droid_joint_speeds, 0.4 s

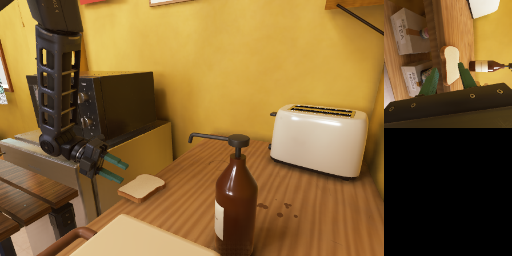R joints -54 45 34 142 -114 87 -98, 366 389 32, 87 26 -42, 40 11 91, 44. Camera 845 -32 362, -46 84 -30, 88 47 -2

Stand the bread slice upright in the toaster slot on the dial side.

[0.00, 0.00, 0.00, 0.00, 0.00, 0.00, 0.00, 0.60]
